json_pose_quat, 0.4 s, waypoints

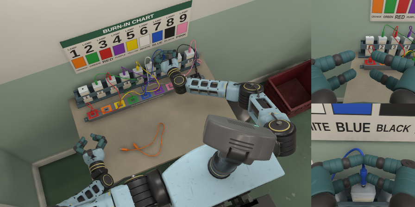R 697 -90 965, 98 0 -20, 0 -100 3, 0, tips 19 -6 108, 19 6 107, -19 11 108, -19 -10 107. L 419 364 976, 100 0 -9, 0 -100 0, 22, tips 19 19 109, 19 -19 109, -19 -19 109, -19 19 109. Base. Camera -37 220 2125, 39 -14 -91, -37 -93 -1
{"right": {"position": [0.697, -0.090, 0.965], "rotation": [0.011, 0.775, 0.010, 0.631], "gripper": 0.000, "thumb": [0.019, -0.006, 0.108], "index": [0.019, 0.006, 0.107], "middle": [-0.019, 0.011, 0.108], "ring": [-0.019, -0.010, 0.107]}, "left": {"position": [0.419, 0.364, 0.976], "rotation": [0.000, -0.739, -0.002, -0.674], "gripper": 0.022, "thumb": [0.019, 0.019, 0.109], "index": [0.019, -0.019, 0.109], "middle": [-0.019, -0.019, 0.109], "ring": [-0.019, 0.019, 0.109]}, "base": [0.000, 0.000, 0.000]}

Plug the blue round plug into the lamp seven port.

{"right": {"position": [0.690, -0.090, 0.965], "rotation": [0.011, 0.713, 0.008, 0.701], "gripper": 0.001, "thumb": [0.019, -0.002, 0.105], "index": [0.019, 0.001, 0.103], "middle": [-0.019, 0.005, 0.103], "ring": [-0.019, -0.005, 0.103]}, "left": {"position": [0.419, 0.363, 0.976], "rotation": [0.003, -0.737, -0.003, -0.676], "index": [0.019, -0.020, 0.110], "middle": [-0.019, -0.020, 0.109], "ring": [-0.019, 0.020, 0.109]}}
